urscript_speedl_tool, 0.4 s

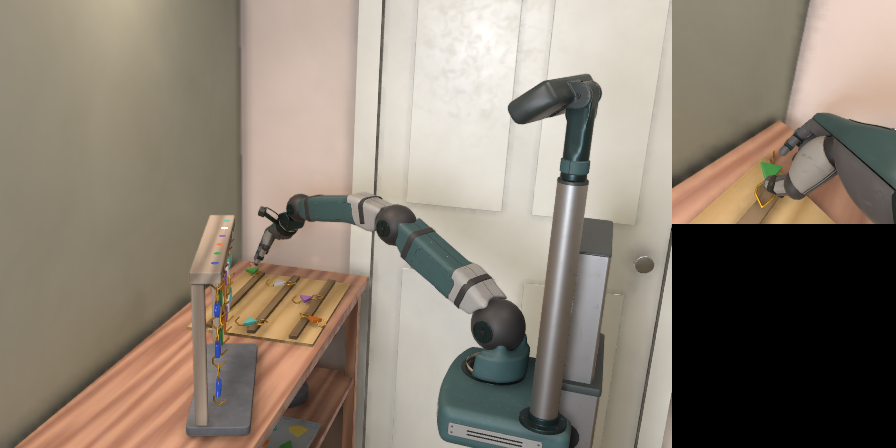R -206 739 2029, -49 86 -13, -10 9 99, 21, tips 15 21 125, 16 72 126, 6 43 74. Base. Camera 798, 1 30 96, 100 -3 0

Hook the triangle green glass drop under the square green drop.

speedl(in_tool([-0.014, 0.002, 0.049, 0.01, 0.00, -0.02]), a=5)
rq_move(198)
set_thumb([0.000, 0.000, 0.000])
set_index([0.000, 0.000, 0.000])
set_middle([0.000, 0.000, 0.000])
set_base([0.000, 0.000, 0.000])
